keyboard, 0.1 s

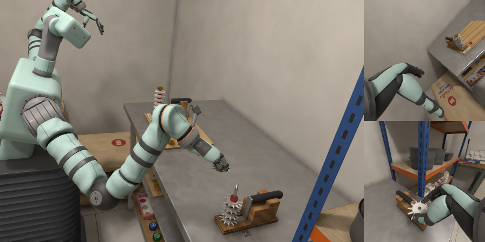R 158 428 643, 51 76 40, 61 1 -79, 18, tips 13 18 104, 13 60 106, 5 37 54. L -444 245 1482, 0 100 0, -92 0 -38, 81, tips 13 10 103, 18 -89 104, 3 -89 105. Base. Camera 619, 5 43 90, 99 -11 0

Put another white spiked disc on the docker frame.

R> d4 s17 x15
